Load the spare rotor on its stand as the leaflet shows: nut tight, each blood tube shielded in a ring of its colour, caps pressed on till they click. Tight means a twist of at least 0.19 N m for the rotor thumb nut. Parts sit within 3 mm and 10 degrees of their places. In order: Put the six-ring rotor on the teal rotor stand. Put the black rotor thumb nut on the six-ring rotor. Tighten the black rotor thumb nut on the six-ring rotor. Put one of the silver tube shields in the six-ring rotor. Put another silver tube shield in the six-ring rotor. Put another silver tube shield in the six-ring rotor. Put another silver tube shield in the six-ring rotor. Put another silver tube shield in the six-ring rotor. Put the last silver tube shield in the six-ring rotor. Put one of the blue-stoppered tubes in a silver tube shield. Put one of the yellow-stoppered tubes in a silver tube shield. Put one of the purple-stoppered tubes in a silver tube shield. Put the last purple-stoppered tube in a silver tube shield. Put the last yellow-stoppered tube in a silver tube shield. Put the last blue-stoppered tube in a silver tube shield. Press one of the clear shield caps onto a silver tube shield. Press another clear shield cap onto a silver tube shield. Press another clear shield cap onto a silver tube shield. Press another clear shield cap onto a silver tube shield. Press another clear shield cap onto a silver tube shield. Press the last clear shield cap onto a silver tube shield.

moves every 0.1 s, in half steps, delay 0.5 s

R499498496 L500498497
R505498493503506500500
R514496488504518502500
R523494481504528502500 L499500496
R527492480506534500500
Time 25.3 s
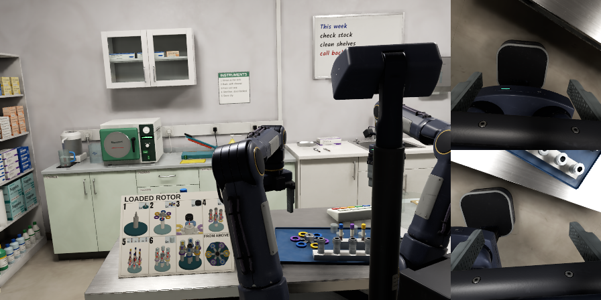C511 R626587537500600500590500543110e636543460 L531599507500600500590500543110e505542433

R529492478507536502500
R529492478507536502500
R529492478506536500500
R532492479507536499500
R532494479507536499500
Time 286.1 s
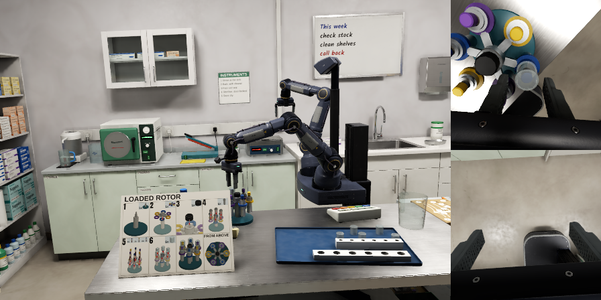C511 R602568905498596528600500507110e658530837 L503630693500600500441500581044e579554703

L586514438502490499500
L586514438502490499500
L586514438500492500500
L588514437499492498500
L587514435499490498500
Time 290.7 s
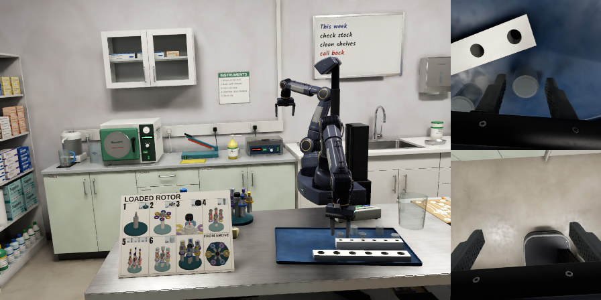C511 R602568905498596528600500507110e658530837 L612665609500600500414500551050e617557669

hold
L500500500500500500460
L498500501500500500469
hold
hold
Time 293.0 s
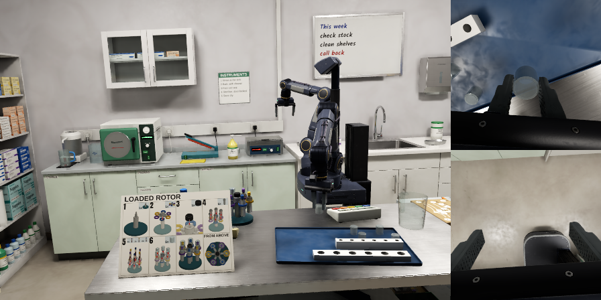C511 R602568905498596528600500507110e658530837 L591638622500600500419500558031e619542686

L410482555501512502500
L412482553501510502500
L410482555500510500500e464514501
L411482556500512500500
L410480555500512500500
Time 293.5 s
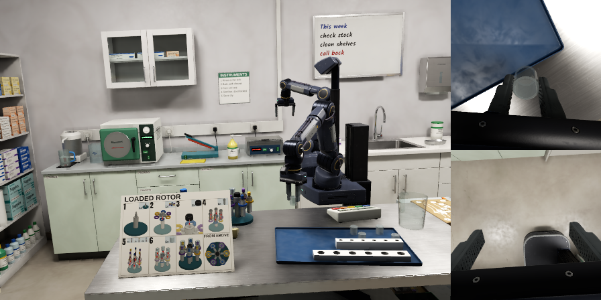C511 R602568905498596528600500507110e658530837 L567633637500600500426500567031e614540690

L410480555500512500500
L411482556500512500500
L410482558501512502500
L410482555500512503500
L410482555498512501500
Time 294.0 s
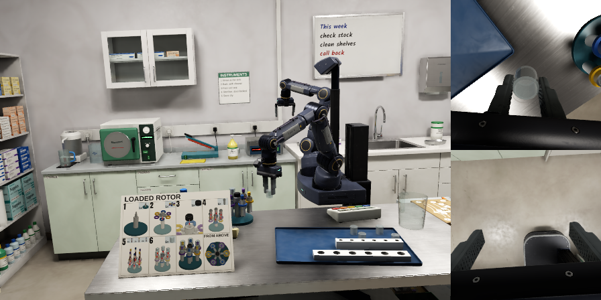C511 R602568905498596528600500507110e658531837 L542628652500600500433500574031e605543691

L414482554500510500500
L416484552501510502500
L425490547501510502500
L443510538500508500500
L459532526498506501500
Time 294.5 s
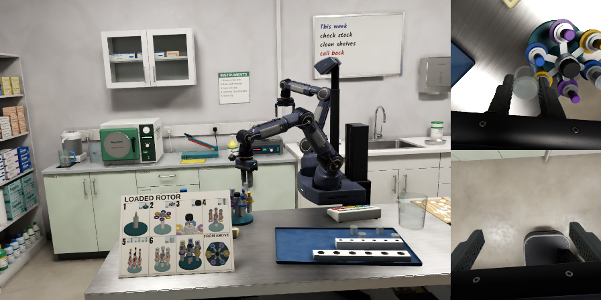C511 R602568905498596528600500507110e658531837 L517623667500600500442500582031e589550695

L479536512
L495528504
L503516500
hold
hold
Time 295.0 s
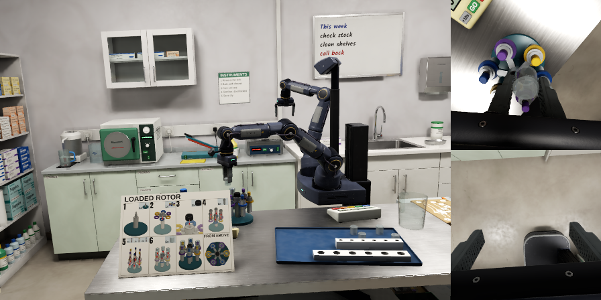C511 R602568906498596528600500507110e658531837 L496621680500600500450500586031e571564702

hold
hold
L503498497
hold
L504500499
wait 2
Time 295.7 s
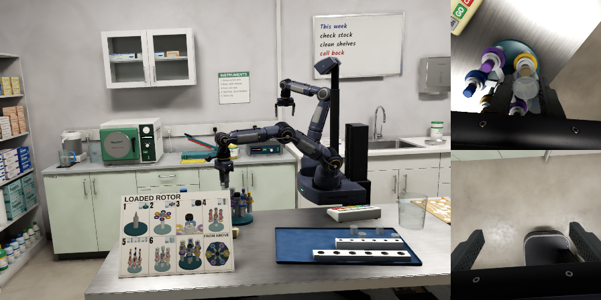C511 R602568905498596528600500507110e658531837 L493628682500600500451500587031e569567702

hold
L501510502
L501524502
L503532500
L503532500
L503524500
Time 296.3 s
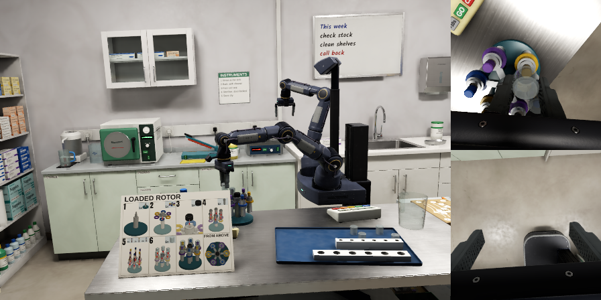C511 R602568905498596528600500507110e658531837 L494628682500600500451500587031e570567702

L501514502
L501508502
L503506500
hold
hold
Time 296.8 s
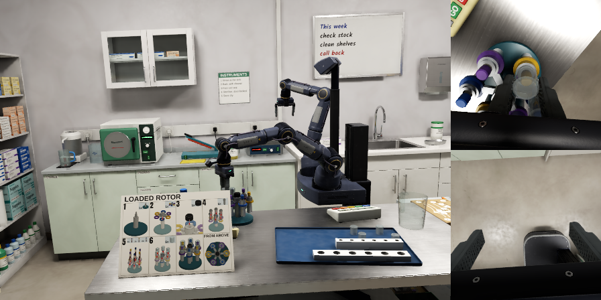C511 R602568905498596528600500507110e658531837 L494635682500600500451500587031e569568702

L502500499
hold
hold
L503498497
L506500498
L507500499
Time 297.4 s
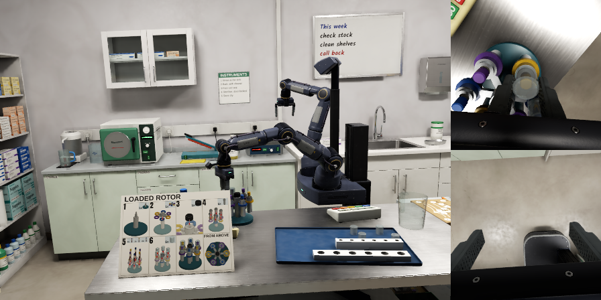C511 R602568906498596528600500507110e658531837 L493637682499600500451500587031e569568701

L505500503
hold
L501500504
L500500503
L498500501
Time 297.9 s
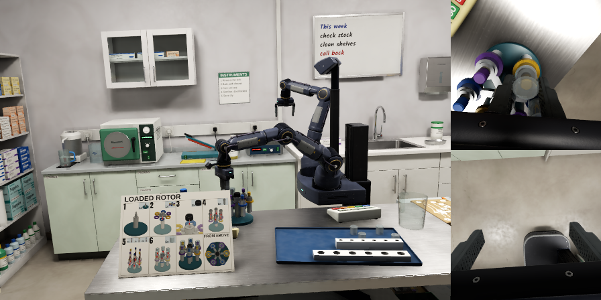C511 R602568906498596528600500507110e658531837 L494636682500600500451500587031e569568701

L497500500
L500498497
hold
L503500497500500500500
L504500499
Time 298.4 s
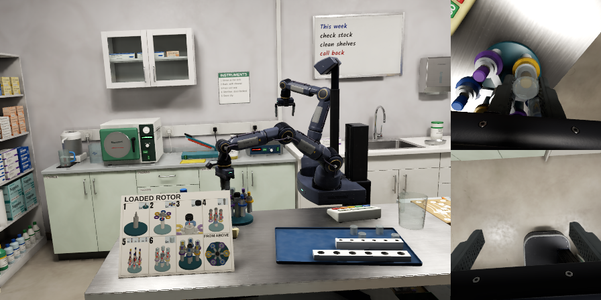C511 R602568905498596528600500507110e658531837 L494637682500600500451500587031e569568702

L503500500
hold
hold
hold
hold
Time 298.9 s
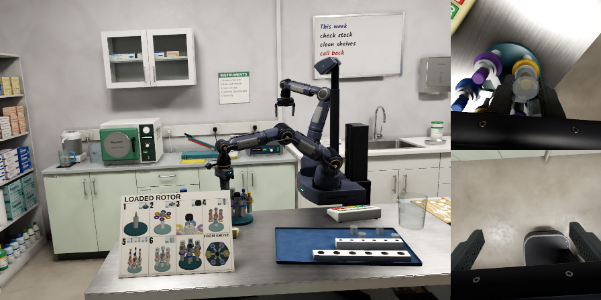C511 R602568905498596528600500507110e658531837 L493637682500600500451500587031e569568701

hold
hold
L504500505
L506500508
L504500505
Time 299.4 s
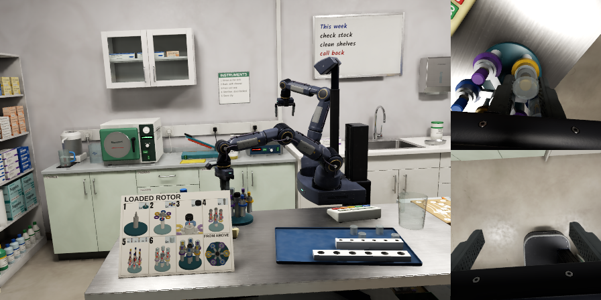C511 R602568905498596528600500507110e658531837 L493637682500600500451500587031e569568701

L502500499
L502506499
L502510499
L503516500
L503518500
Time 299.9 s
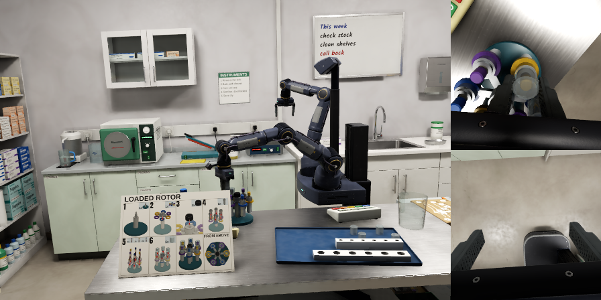C511 R602568905498596528600500507110e658531837 L494637683500600500451500587031e569568702

L503518500
hold
L502508499
L502498499
hold
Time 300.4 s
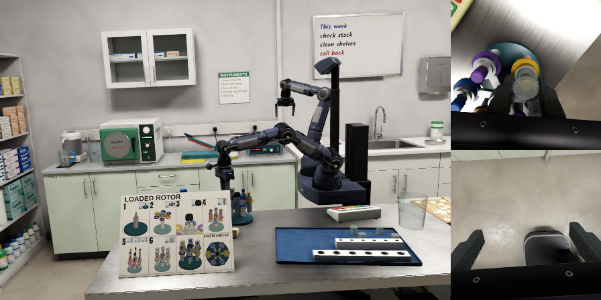C511 R602568906498596528600500507110e658531837 L494638682500600500451500587031e569568701

L503498500
hold
L503498500
hold
L503498500500500500513
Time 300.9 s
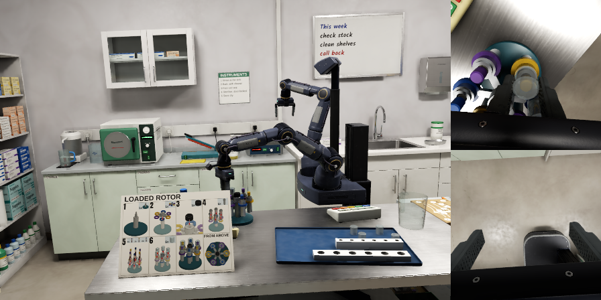C511 R602568906498596528600500507110e658531837 L494638683500600500451500587031e569568702

hold
hold
hold
hold
hold
L502496499
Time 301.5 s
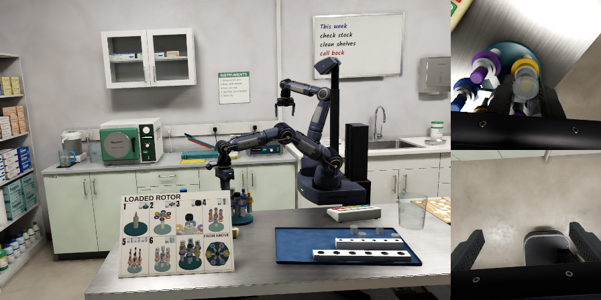C511 R602568905498596528600500507110e658531837 L494638683500600500451500587031e569568702

L502478499
L503456500
L513432497
L529426491500496500506
L556444479500492500500
L581474469500490500500
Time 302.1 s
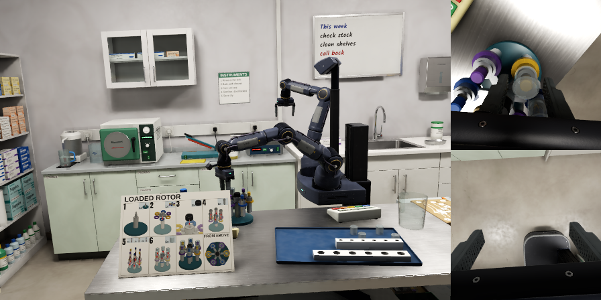C511 R602568905498596528600500507110e658531837 L494638682500600500451500587044e569568702

L597496460500486500500
L604508459500484500500
L606514458502486499500
L607514457502486499500
L607514457500486500500
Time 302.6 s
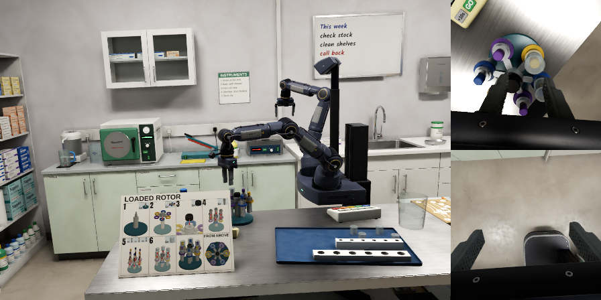C511 R602568906498596528600500507110e658531837 L500623680500600500448500586044e575560701

L606514461500486500500
L607514460499484498500
L604512459500484500500
L606512458500486500500
L606512458502486499500
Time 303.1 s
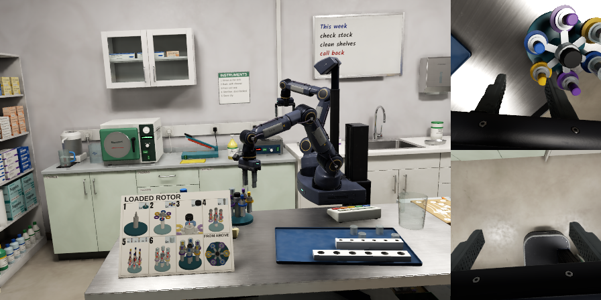C511 R602568905498596528600500507110e658531837 L527625669500600500438500578050e597545696

L606514458500486497500
L604514459499486498500
L603514461500486500500
L606514461500484500500
L606514458500484500500
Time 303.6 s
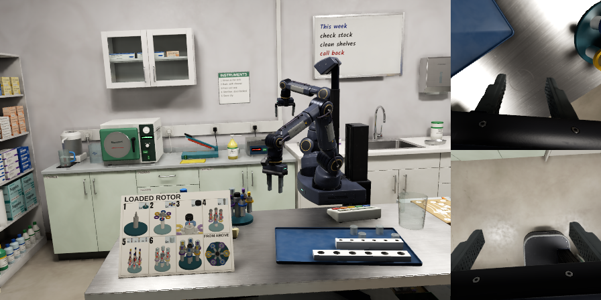C511 R602568905498596528600500507110e658531837 L555629657499600500427500569050e615537695

L606514458500486500500
L604514459499486498500
L604514459499486498500
L606514458500486500500
L606516458500486500500
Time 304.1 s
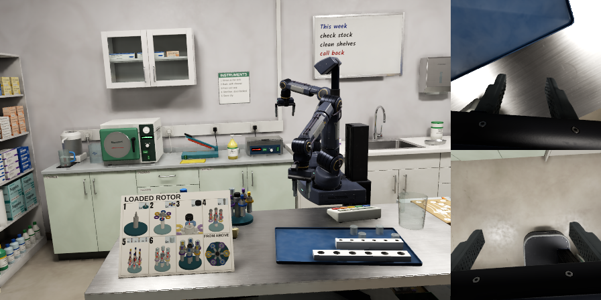C511 R602568905498596528600500507110e658531837 L583633646500600500419500558050e626534697

L603524461500486500500
L593534464499486498500
L569550473499490498500
L541562484500494500500
L519554492
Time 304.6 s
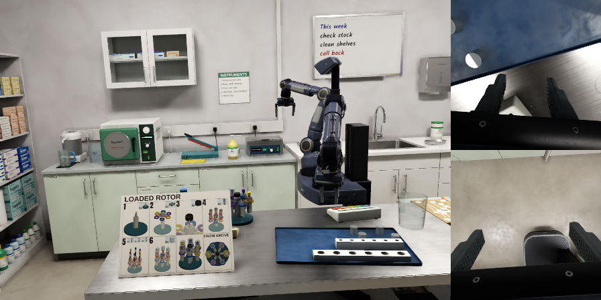C511 R602568905498596528600500507110e658531837 L611638634500600500412500547050e629535696

L506538498
L501518502499500498500
hold
hold
hold
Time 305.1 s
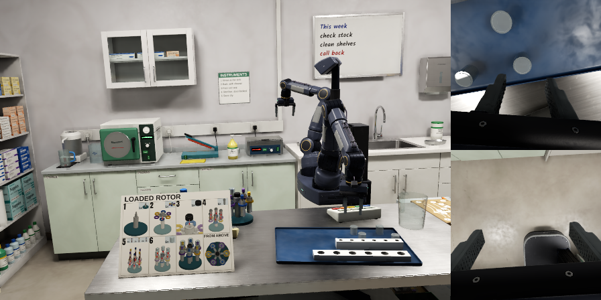C511 R602568905498596528600500507110e658531837 L632649626499600500407499537050e625541686

hold
L498498501
L497498503
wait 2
L501500502
hold
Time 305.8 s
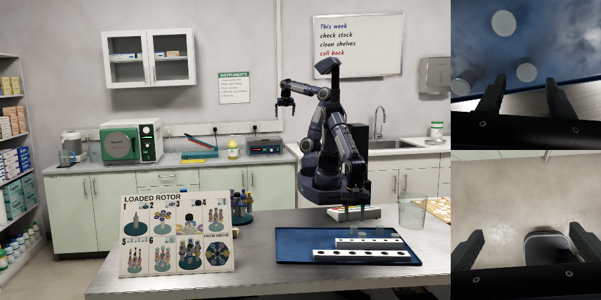C511 R602568905498596528600500507110e658531837 L632654625500600500407500537050e624543683

L501508502
L501522502
L501536502
L501542502
L500538500
L500532500
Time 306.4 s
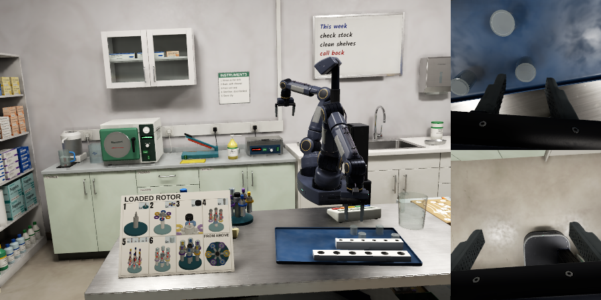C511 R602568905498596528600500507110e658531837 L632654625500600500407500537050e624543683

L500520503
L501508502
hold
hold
L501498502500500500460
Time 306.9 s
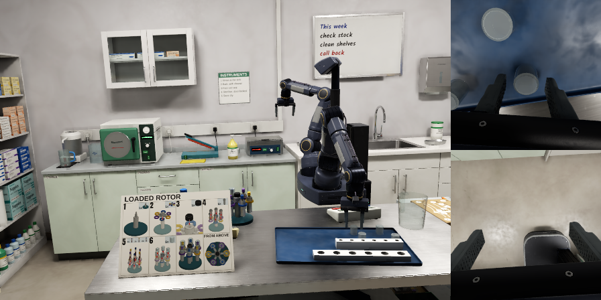C511 R602568905498596528600500507110e658531837 L632663625500600500407500537050e622547678

L501498502500500500460
L500498503500500500460
hold
L500500500500500500461
hold
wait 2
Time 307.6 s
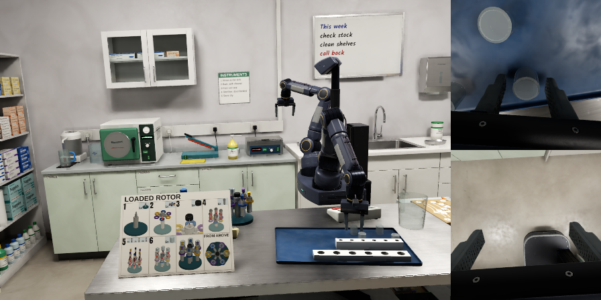C511 R602568905498596528600500507110e658531837 L632666625500600500407500537050e622549676

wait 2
L500478503
L497456503
L490428506
L476412515500504500500
L457410526500506500500
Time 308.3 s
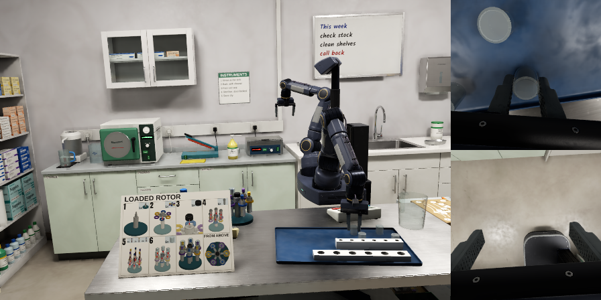C511 R602568905498596528600500507110e658531837 L632666625500600500407500537031e621549676

L438426539500508500500
L424448546500510500500
L412464551501512502500
L404476554503512500500
L407482554502512499500
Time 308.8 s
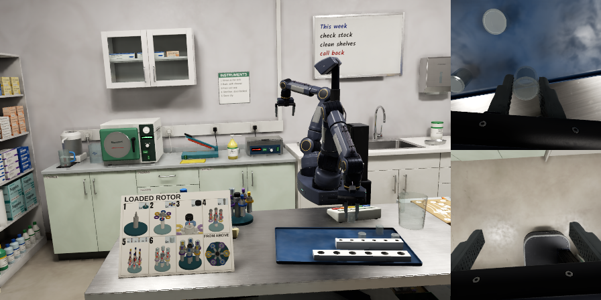C511 R602568905498596528600500507110e658531837 L628650627500600500408500539031e624541685

L404482554500512500500
L407482554501512502500
L407482554501512502500
L404482554500512500500
L404482554500512500500
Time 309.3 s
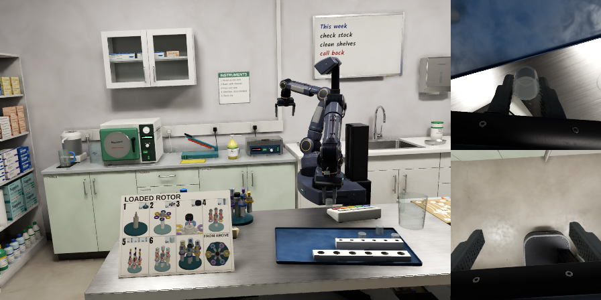C511 R602568905498596528600500507110e658531837 L606639640500600500412500547031e630534698

L404482554501514502500
L407482554501512502500
L407482554500512500500
L409482553498512501500
L406482556500512503500
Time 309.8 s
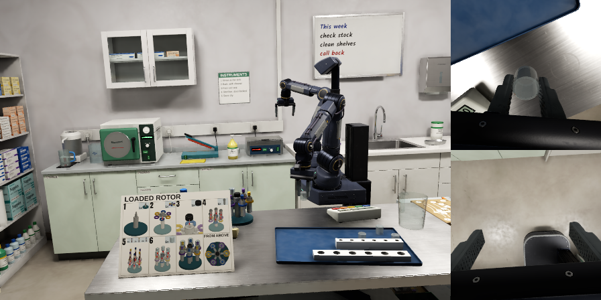C511 R602568905498596528600500507110e658531837 L584634654501600500417501556031e630533700

L407484554501512502500
L409484553500512500500
L409482553500512500500e441520498
L407480554500514500500
L410482552501512502500
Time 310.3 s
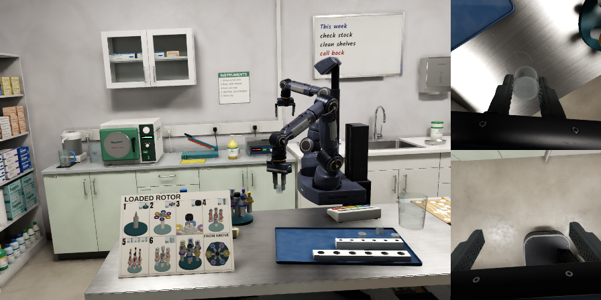C511 R602568905498596528600500507110e658531837 L556629670500600500425500566031e621535699

L418486548501510502500
L431498539500510500500
L449512530498508501500
L473522518500504503500
L491522508
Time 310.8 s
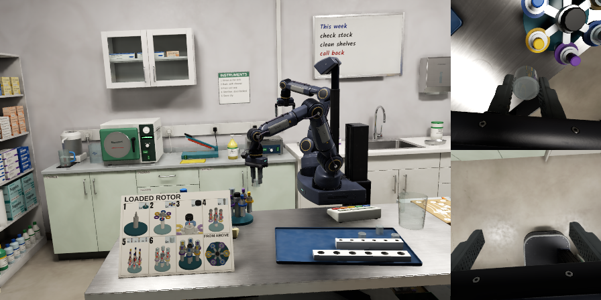C511 R602568905498596528600500507110e658530837 L531625684501600500433501574031e604539699

L500514500
L502504499
hold
hold
hold
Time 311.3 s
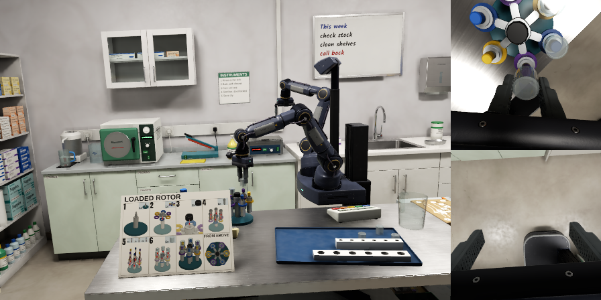C511 R602568906498596528600500507110e658531837 L516627693500600500438500579031e591545702

hold
L504498499
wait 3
L504512502
L504526502
L504532502
L501532502
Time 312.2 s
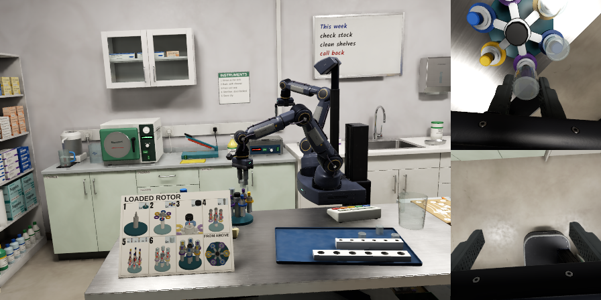C511 R602568905498596528600500507110e658531837 L516628693500600500438500578031e591546701

L503524500
L503514500
L503506500
L503506500
hold
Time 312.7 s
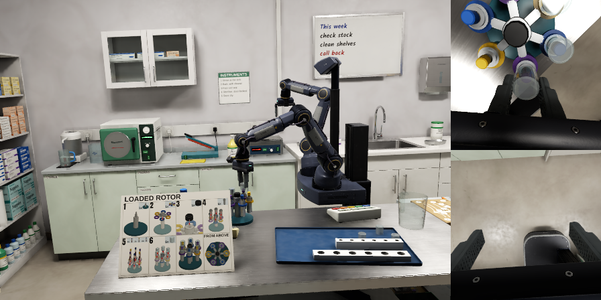C511 R602568905498596528600500507110e658531837 L517633693500600500438500579031e590547701

hold
hold
L505500496
L508500494
L505500496
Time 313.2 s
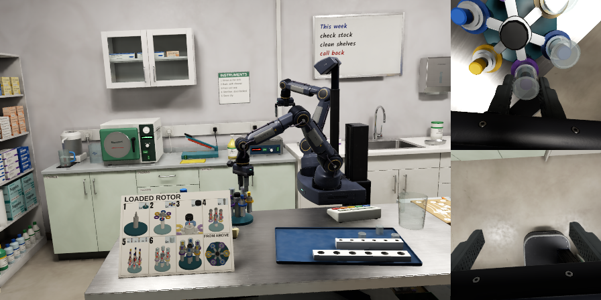C511 R602568905498596528600500507110e658531837 L517637693500600500438500579031e588548701

L500500500
L498506501
L501512502
L501516502
L503520500
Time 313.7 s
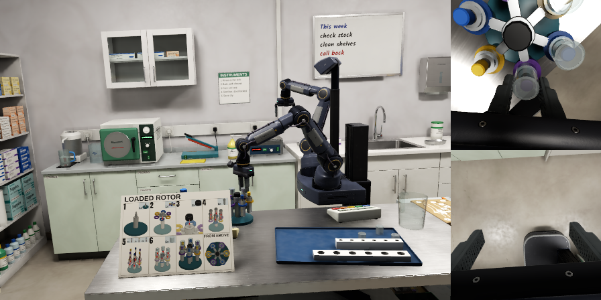C511 R602568906498596528600500507110e658531837 L517638692500600500438500578031e589548701

hold
hold
L500508500
L500500500
L500498500
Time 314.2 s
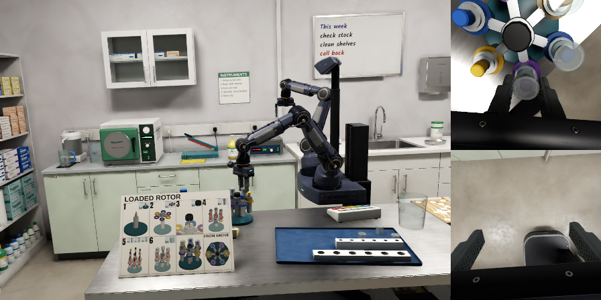C511 R602568906498596527600500507110e658530837 L517638692499600500438500578031e588548701

hold
hold
hold
L503500500500500500513
hold
hold
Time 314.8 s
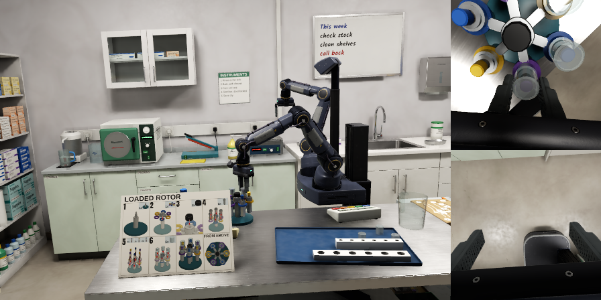C511 R602568905498596528600500507110e658531837 L517638692500600500438500578031e588548701

L503498500
L503486500
L503466500
L506446498
L514428491
L533434477500496500506
